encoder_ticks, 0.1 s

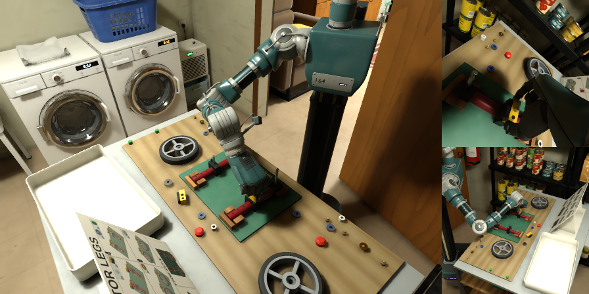R joints 47 36 -38 98 72 -80 -23, 552 -82 79, 0 0 -100, 43 90 0, 25, tips 13 19 124, 16 72 125, 6 45 62, -10 43 56, -22 42 50. Torso joints 684. Base. Camera 1060 118 703, -67 -39 -64, -47 88 -5
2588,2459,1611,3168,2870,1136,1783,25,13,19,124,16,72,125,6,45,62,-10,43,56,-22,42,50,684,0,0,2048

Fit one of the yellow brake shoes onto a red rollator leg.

2584,2457,1610,3165,2867,1140,1780,10,15,33,122,18,57,122,6,45,62,-11,42,56,-22,42,50,684,0,0,2048
